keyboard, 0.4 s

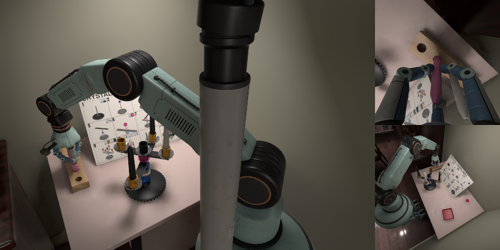R -394 673 656, 1 100 1, -66 0 75, 13, tips 0 -16 145, 12 7 145, -12 7 145. Base. Camera 769, 4 59 80, 100 -7 0

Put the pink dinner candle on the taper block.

> z5 thumb 0 -5 0 index 5 2 0 middle -3 1 0
